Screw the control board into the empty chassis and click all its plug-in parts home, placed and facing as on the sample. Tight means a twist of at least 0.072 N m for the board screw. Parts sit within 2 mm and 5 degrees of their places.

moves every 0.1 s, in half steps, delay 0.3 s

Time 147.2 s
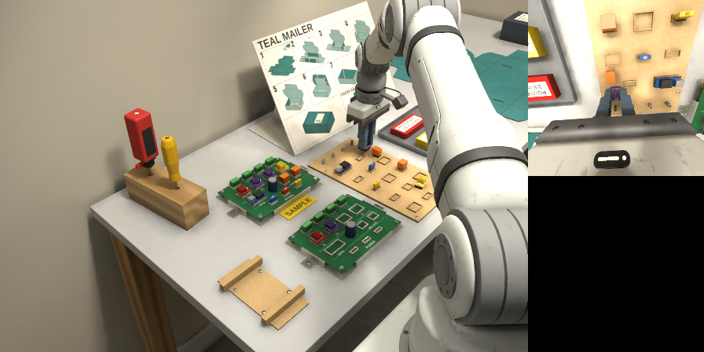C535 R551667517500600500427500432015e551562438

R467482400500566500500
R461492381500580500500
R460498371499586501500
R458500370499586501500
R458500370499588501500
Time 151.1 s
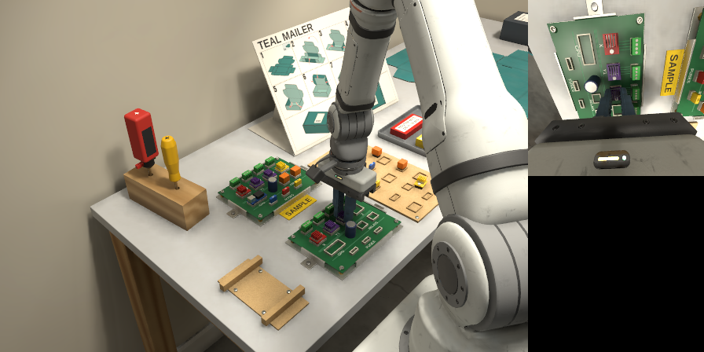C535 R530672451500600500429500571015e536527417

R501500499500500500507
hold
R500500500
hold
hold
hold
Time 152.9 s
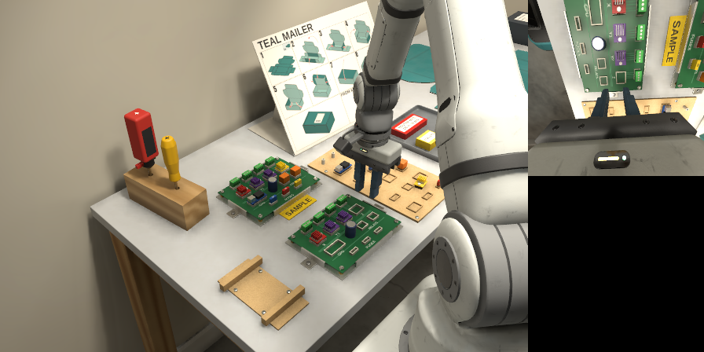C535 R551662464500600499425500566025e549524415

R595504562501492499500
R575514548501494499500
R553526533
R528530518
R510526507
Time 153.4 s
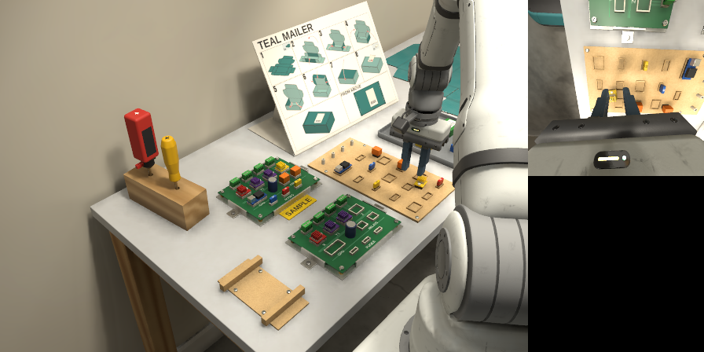C535 R574663480499600499421500561025e565533422

R501514501
hold
hold
hold
R500500500500498500500
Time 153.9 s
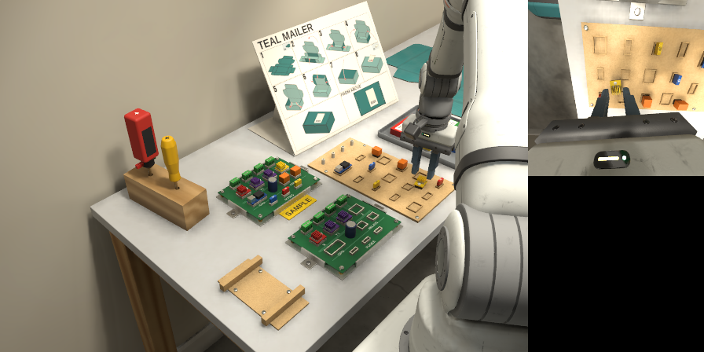C535 R578669482500600499421500561025e567538425

hold
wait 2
R500512500
R500522500
R500524500
R500516500
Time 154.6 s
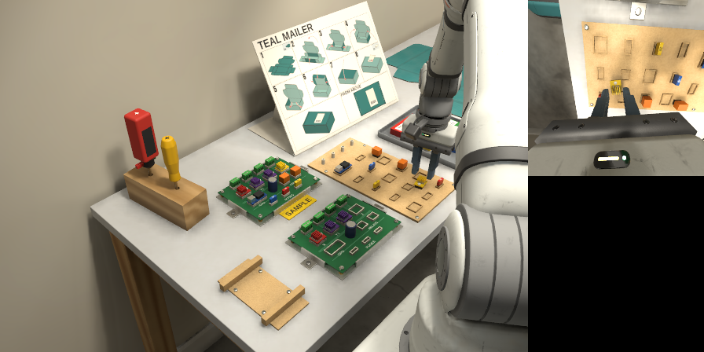C535 R578670482500600499420500560025e567539425

R500508500
R500502500
hold
R500500500500500500475
R500500500
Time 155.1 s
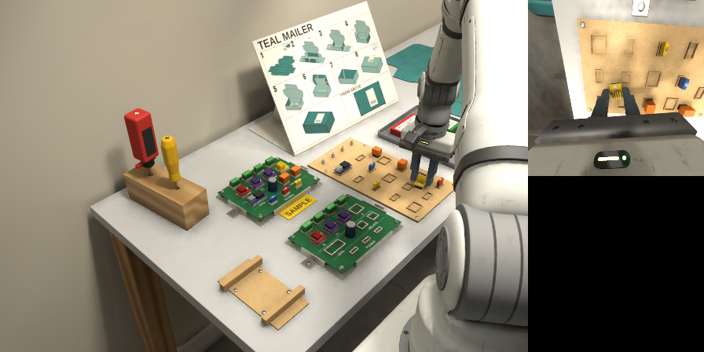C535 R578674482500600499420500560025e567542427

hold
hold
hold
hold
R500490500
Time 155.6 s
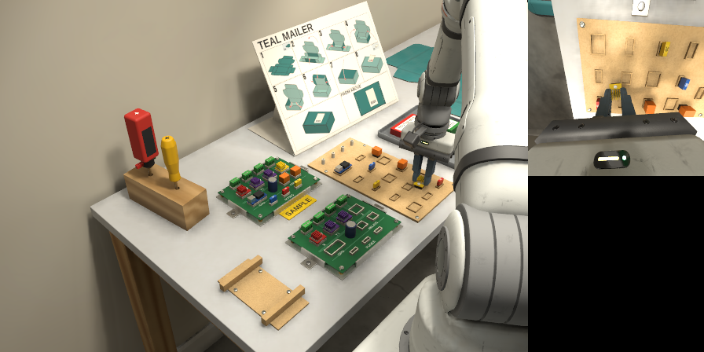C535 R578674482500600499420500560015e567542427

R500478500500498500500
R499458499500492500500
R496446496500482500500
R488448492500462500500
R481462488499442499500
R472478485499420499500
R464490482499406499500
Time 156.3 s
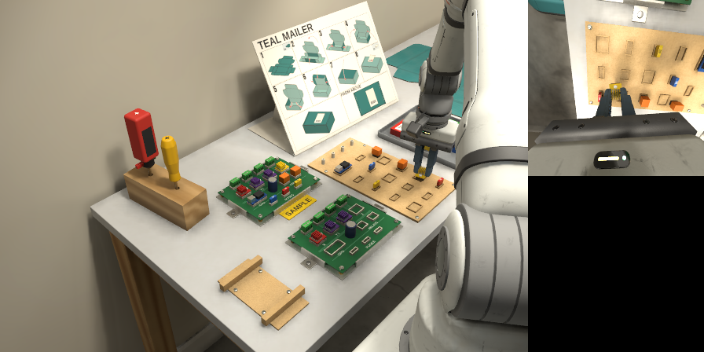C535 R576663481500600500412500547015e566534422

R457498474500400500500
R449500468500400500500
R440500465500398500500
R436500464500398500500
R436500464500400500500
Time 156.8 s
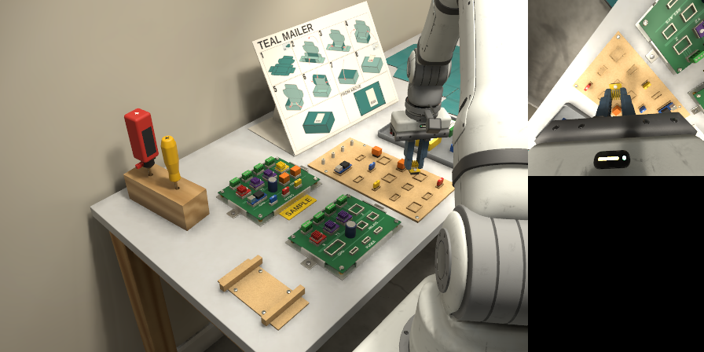C535 R568660476500600500403500474015e560529419

R438500462499400501500
R438500462499398501500
R440500465500398500500
R449498471500398500500
R457500474500400500500
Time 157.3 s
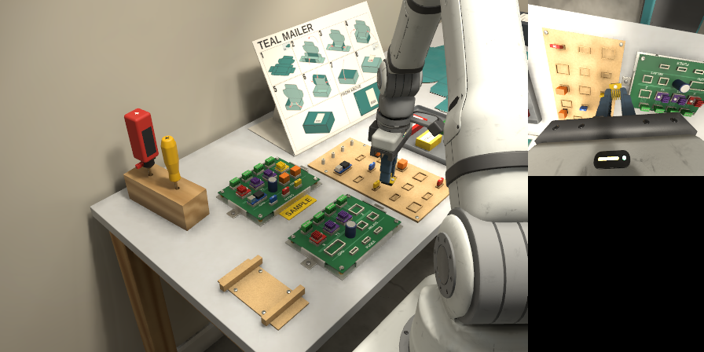C535 R549660465500600500473500404015e550524415

R467504479497408500500
R472508485497418500500
R482522489500440500500
R490536493501462501500
R496534496500482500500
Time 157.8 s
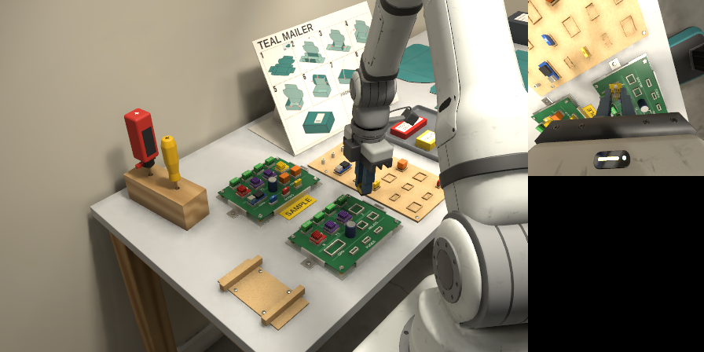C535 R538661459500600499556499417015e543523413

R499524499
R500512500
hold
hold
R500500500
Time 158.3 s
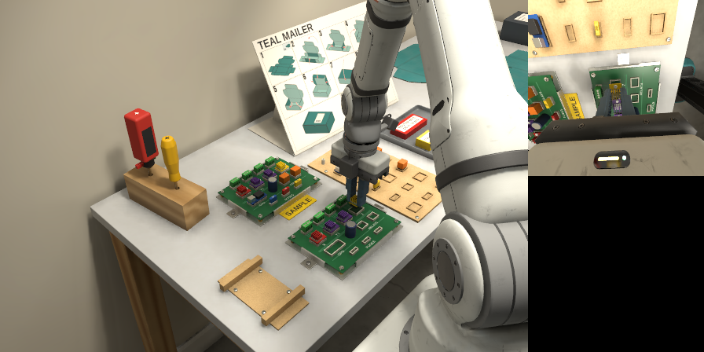C535 R537668458500600499570499429015e542527417

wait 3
R500506500
R500512500
R500516500
R500516500
R500520500
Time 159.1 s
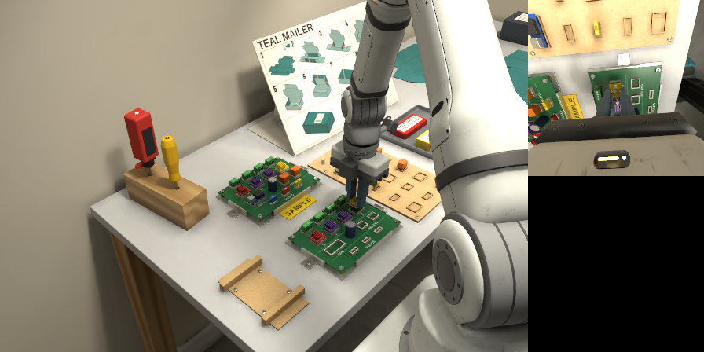C535 R537670458500600499570499428015e542528418

R500524500
R500528500
R500532500
R500532500
R500524500
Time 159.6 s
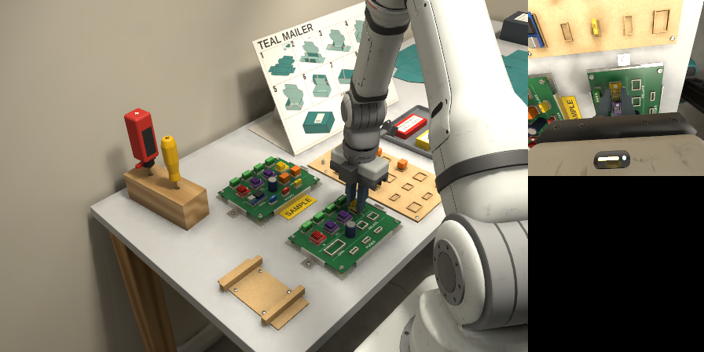C535 R537671458500600500570500428015e542529419

R500512500
R500500500
R500496500
hold
hold
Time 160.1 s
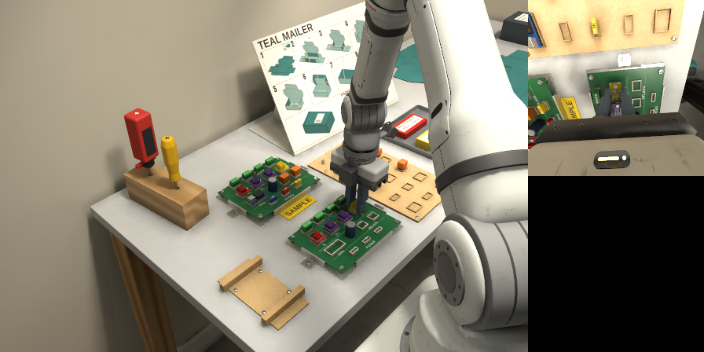C535 R537671458500600499570499428015e542529419

R500500500
hold
hold
hold
R500500500500500500510
R500500500500500500507
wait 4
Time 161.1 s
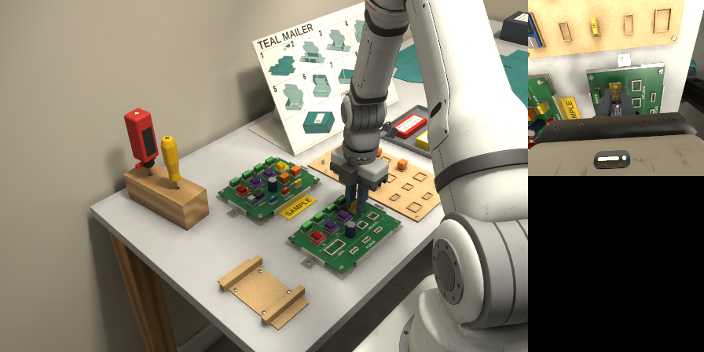C535 R537671458500600499570499428022e542529419

R501488499
R500474500
R501462507
R501458518500500500503
R500468544
R497484568
